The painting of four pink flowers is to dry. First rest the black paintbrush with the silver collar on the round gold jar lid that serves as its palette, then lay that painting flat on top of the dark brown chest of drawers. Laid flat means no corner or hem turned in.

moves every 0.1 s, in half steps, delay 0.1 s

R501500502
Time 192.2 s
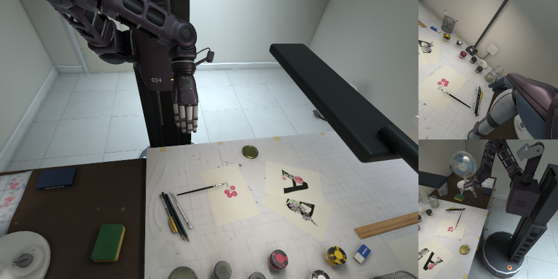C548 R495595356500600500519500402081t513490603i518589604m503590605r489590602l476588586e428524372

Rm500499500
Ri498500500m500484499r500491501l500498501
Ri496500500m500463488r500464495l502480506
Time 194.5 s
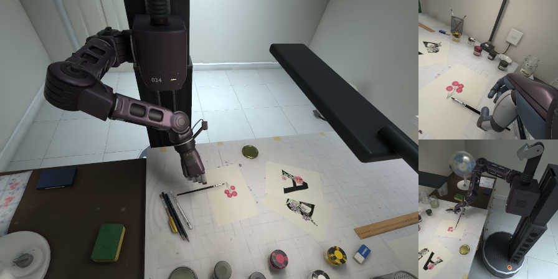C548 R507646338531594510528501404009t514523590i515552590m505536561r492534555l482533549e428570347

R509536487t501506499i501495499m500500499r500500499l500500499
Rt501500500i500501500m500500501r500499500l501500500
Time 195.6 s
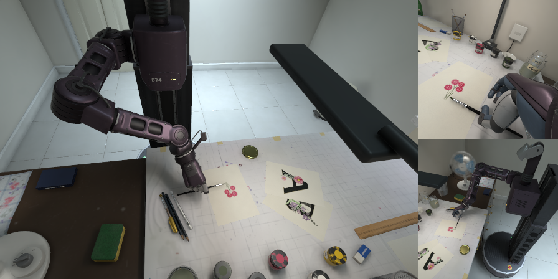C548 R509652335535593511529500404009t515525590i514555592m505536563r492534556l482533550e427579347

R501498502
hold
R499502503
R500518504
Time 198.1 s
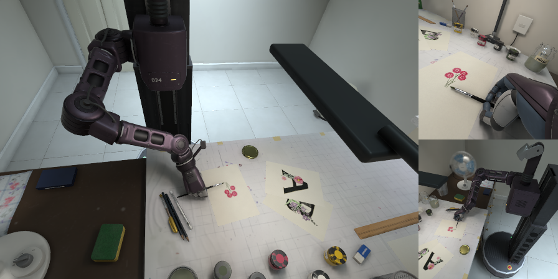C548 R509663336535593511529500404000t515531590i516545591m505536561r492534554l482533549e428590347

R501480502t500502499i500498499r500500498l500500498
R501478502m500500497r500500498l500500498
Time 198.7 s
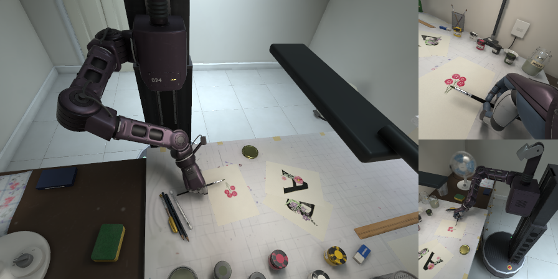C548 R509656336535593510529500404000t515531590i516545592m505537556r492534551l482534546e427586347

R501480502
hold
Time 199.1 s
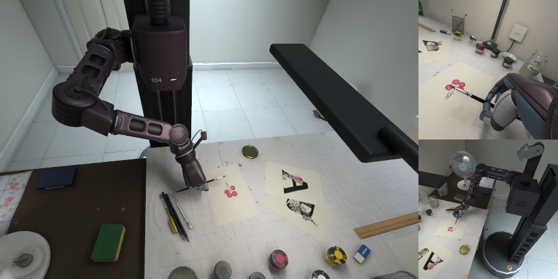C548 R509652336535593511529500404000t515531590i516545592m505537556r492534550l482534546e426582347

R514498515500496500500
R530498528500490500500
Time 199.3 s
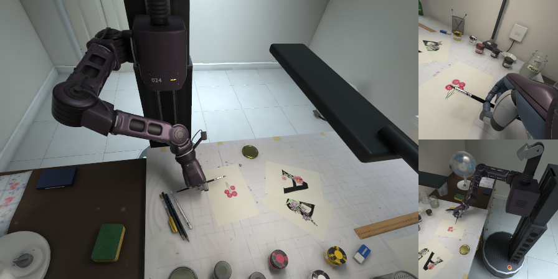C548 R509652336535593511529500404000t515531590i516545592m505537556r492534550l482534546e426582347

R551498546500480500500
R566500562500472500500
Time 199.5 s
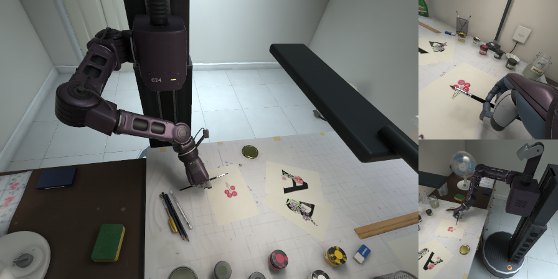C548 R512652339535593512532500405000t515531590i516545592m505537556r492534550l482534546e428582347

R578498573500468500500
R583498577500466500500e574494512
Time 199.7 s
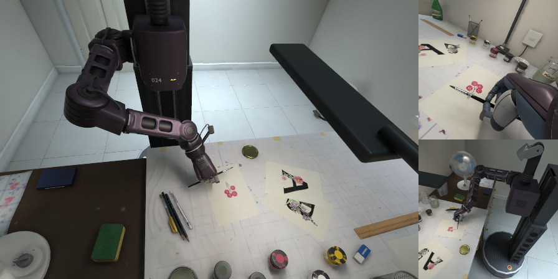C548 R521652347533593516544500410000t515531590i516545592m505537556r492534550l482534546e436583347

R587498580500466500500e575498516
R584498579500466500500e570522519
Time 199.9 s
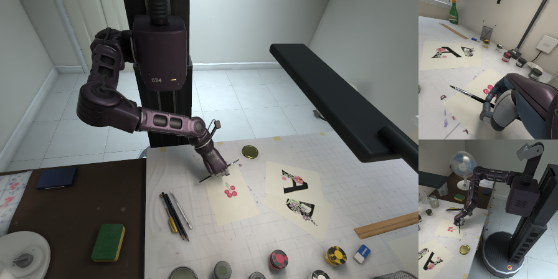C548 R527652352532593519552500414000t515531590i516545592m505537556r492534550l482534546e440583348

R585498581500466500500e558544520
R585496581499464498500e557562525
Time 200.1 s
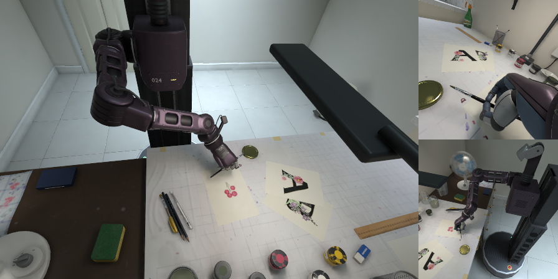C548 R535651360529593523561500421000t515531590i516545592m505537556r492534550l482534546e446583350

R585498581499464498500e557564530
R584498579501466497500e560566538
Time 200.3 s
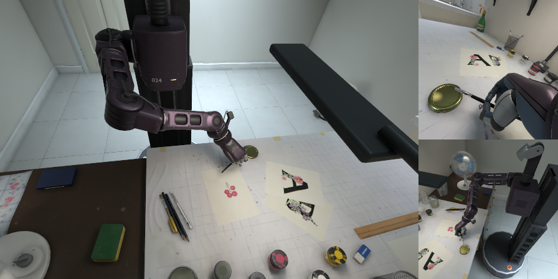C548 R545651369526593526572500430000t515531590i516545592m505537556r492534550l482534546e455592353

R577510572502470499500e556568543
R564520559500474500500e547566543
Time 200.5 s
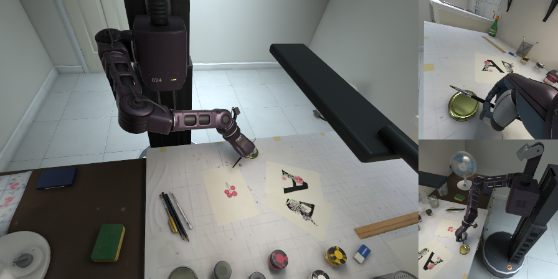C548 R551651375524593529577500436000t515531590i516545592m505537556r492534550l482534546e458595355

R538534537500484500500t501503499i501497499e528564537
R516540518i501497498e508562528
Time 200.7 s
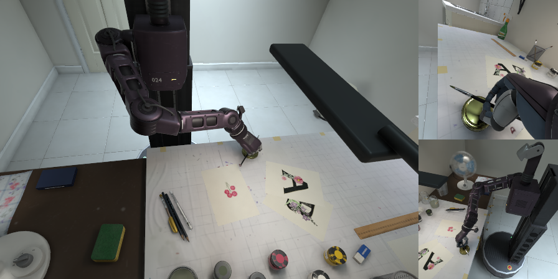C548 R557654381521593531583501444000t515531590i516545592m505537556r492534550l482534546e464604361

R502538503t500502499i500498499e495550518
R500528500499500498500t500502499e494538513
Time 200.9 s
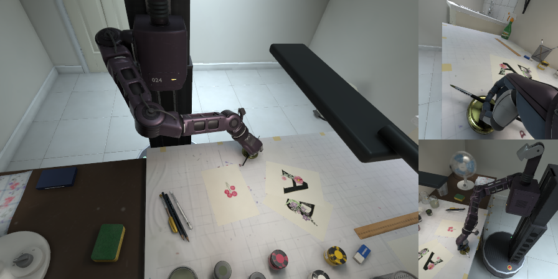C548 R558658381520593531583501444000t515531590i516545592m505537556r492534550l482534546e464607362

R500516500
Rm500500501
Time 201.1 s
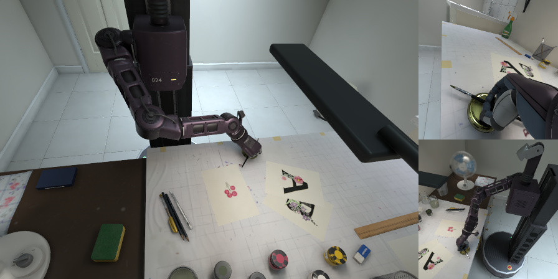C548 R558660381521593531583500444000t515531590i516545592m505537556r492534550l482534546e464610364

hold
R498500501
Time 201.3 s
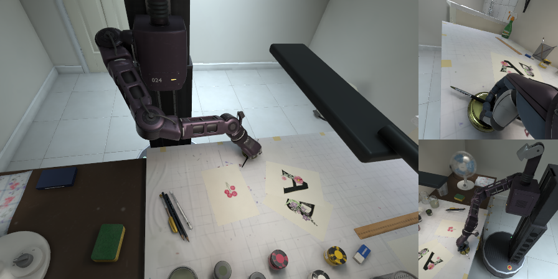C548 R558660381521593531583500444000t515531590i516545592m505537557r492534550l482534546e463612364

hold
Rt500501500i500499500
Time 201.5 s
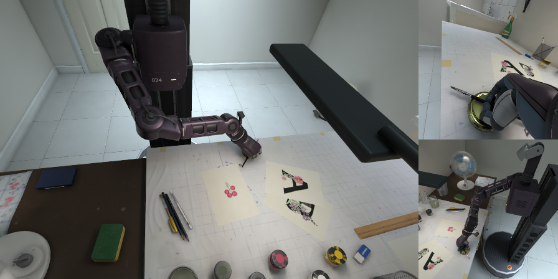C548 R557660381521593531583500444000t515531590i516545592m505537557r492534550l482534546e463612364

Rt500499500i500499500e498508504
R500498500t500498500i500502500
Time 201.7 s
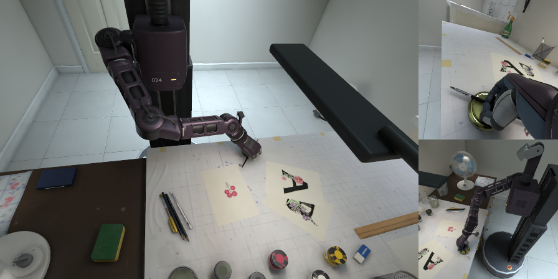C548 R557660381521593531583500444000t515530590i516545592m505537557r492534550l482534546e463612364

Rt500496500i499504499
Rt500492501i499511499m500500501r500500501l500500501
